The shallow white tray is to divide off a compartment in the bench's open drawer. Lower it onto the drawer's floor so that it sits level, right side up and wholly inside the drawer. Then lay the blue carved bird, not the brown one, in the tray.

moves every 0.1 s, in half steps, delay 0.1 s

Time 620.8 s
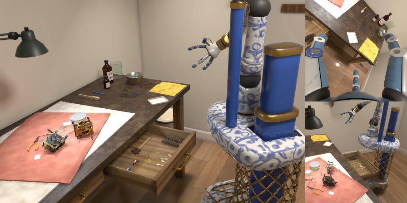C525 R551636661422558522525497597142t500418647i571541647m429541647e606556579

hold
R487506504502496498500t500506500i495497500m505497500
R470516510504488497500t500512500i490494500m510494500
R452526516508480497500t500511500i490494500m510494500
R439534521511474495500t500505500i499500500m501500500
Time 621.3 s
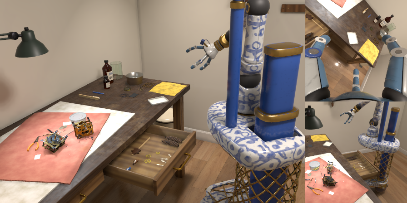C525 R546638662422559519520494598130t500427647i563536647m437536647e606555582

R429540521513470496500t500502501i496498501m504498501
R427546523513468494500t500497500i498499500m502499500
R425546523513468494500t500501499
R425548523515468494500t500503499i499499499m501499499
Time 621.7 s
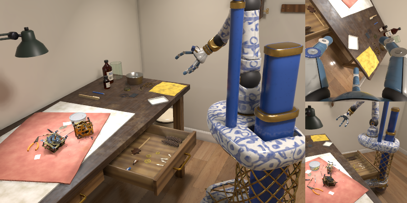C525 R532647666421561507497485599123t500429647i559534648m441534648e603555602

R427550521515468494500t500505501i496497501m504497501
R427552521515468494500t500510501i488493501m512493501
R429552521513468494500t500501500i498499500m502499500
R429554519513468494500t500505500i493496500m507496500
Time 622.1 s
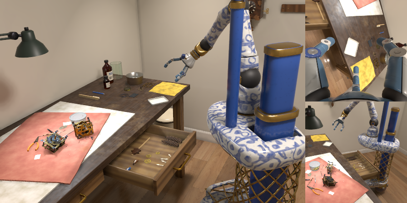C525 R516658670424565494473477593107t500437648i552530648m448530648e596560622

R431556520515468494500t500495499i507504499m493504499
R433558518515468496500
R435562518515468494500
R439564517515468494500
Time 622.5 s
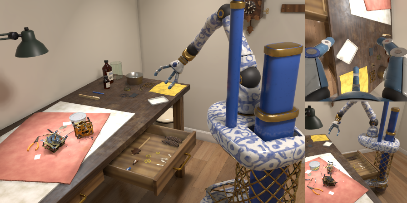C525 R502670674429569483451470582116t500433647i557533647m443533647e587569638

R446560515513472496500
R452556514508480497500
R462546511506488497500
R472536511
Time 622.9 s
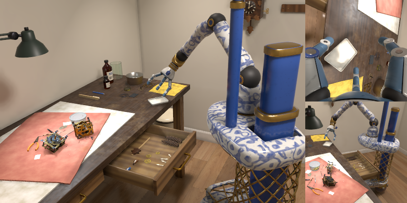C525 R491682676436572475436466569119t500432647i558534647m442533647e576581648

R485522508
R496510503
hold
hold
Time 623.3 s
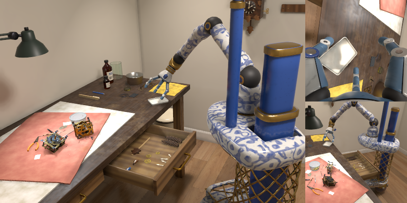C525 R488686678436573476435466568119t500432647i558534647m442534647e572586651

hold
R500502500
R500506500
R498510502
R498512502500498500500
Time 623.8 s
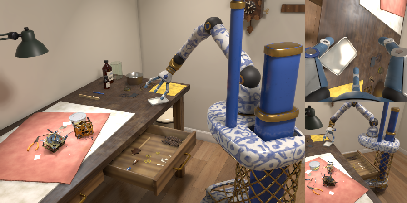C525 R488687678436573476435466568119t500432647i558534647m442534647e572586651

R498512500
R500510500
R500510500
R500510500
